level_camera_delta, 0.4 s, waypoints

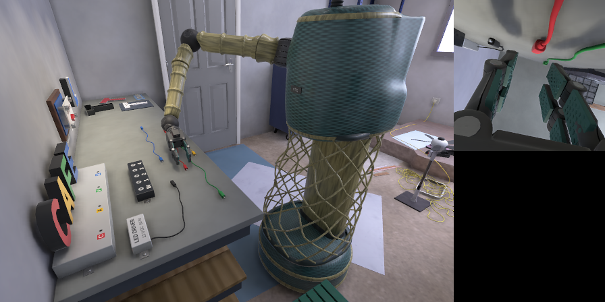R -202 466 850, 39 35 -86, 91 0 41, 40. Base. Camera 516, -1 46 89, 100 2 0

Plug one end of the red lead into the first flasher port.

R501503499500500500500 B500500500
